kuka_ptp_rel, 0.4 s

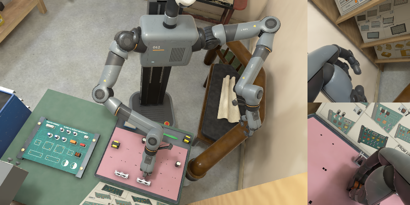R joints 42 36 -59 91 18 -79 84, 641 -132 33, 0 0 -100, 92 -38 0, 15, tips 17 30 124, 25 60 125, 6 62 124, -13 40 60. L joints -8 110 -10 130 53 -45 76, 511 379 183, 1 0 -100, -97 -26 -1, 11, tips 17 -28 107, 26 -65 109, 6 -44 75, -13 -40 66. Torso joints 656. Base. Camera 863 -225 1164, -48 13 -87, 11 99 8

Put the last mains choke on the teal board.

R: PTP_REL {A1 0.75, A2 2.10, A3 2.92, A4 4.55, A5 2.21, A6 -3.99, A7 -1.87}
R: GRIP(0.4)
R: SET_ring({ring_x 0.0, ring_y 1.0, ring_z -2.0})
L: PTP_REL {A1 -0.15, A2 0.50, A3 -0.01, A4 0.06, A5 0.00, A6 0.36, A7 0.36}
L: GRIP(10.8)
